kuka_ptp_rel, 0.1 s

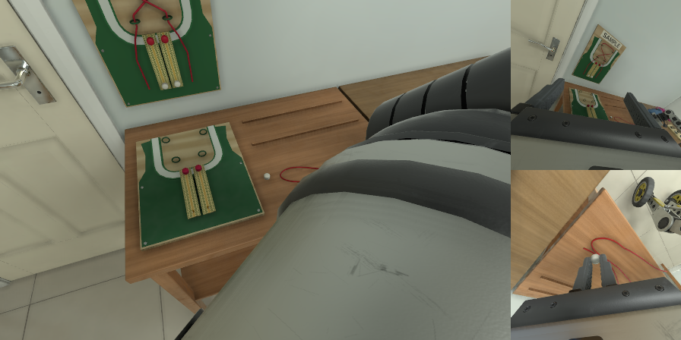R joints -51 32 72 81 77 -89 -87, 53 -628 867, 30 15 -94, -43 90 0, 15. L joints 5 39 -6 138 -104 43 0, 398 93 1147, 55 -83 -7, -78 -54 32, 110. Torso joints 476. Base. Head -52 52. Camera 86 -59 1342, 38 -48 -79, -78 -62 0

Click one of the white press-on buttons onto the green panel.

R: PTP_REL {A1 1.08, A2 -0.79, A3 -1.61, A4 4.13, A5 -1.20, A6 0.58, A7 5.07}
R: GRIP(0.0)
